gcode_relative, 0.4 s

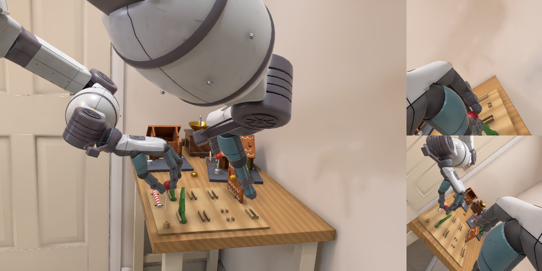R 635 -261 260, 33 34 -88, -12 94 32, 119, tips 21 -14 152, 30 130 154, 6 130 155. L 562 12 127, 47 0 -89, -89 0 -47, 12, tips 22 -41 153, 30 -70 154, 6 -76 155. Base. Camera 371 -930 480, 28 93 -22, 96 -27 6

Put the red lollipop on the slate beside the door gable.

T2 G91 G1 X5.2 Y85.0 Z6.2 A0.4 B0.0 C4.8 S0.0
T2 M100 (thumb) 0.0 -1.0 0.0
T2 M100 (middle) -0.2 1.5 -0.8
